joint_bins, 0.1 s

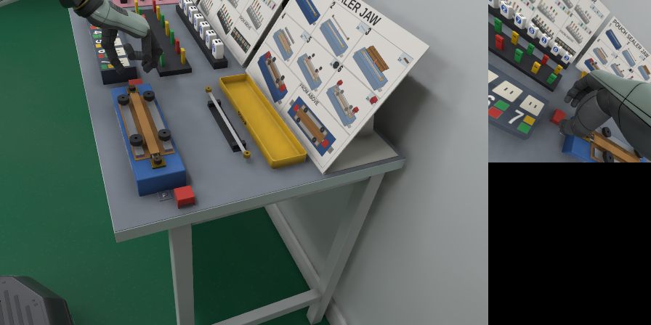R joints -22 8 87 -22 -63 36, 615 156 871, 2 -1 -100, 98 -18 2, 40, tips 19 26 148, 30 85 150, 8 86 150, -14 49 80. Torso joints 791. Base. Camera 375 -690 1361, 42 60 -68, 86 -51 7

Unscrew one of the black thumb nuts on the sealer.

126 131 130 118 114 146 88 128 128 128 128 127 128 128 128 128 128 128 128 128 128 128 128
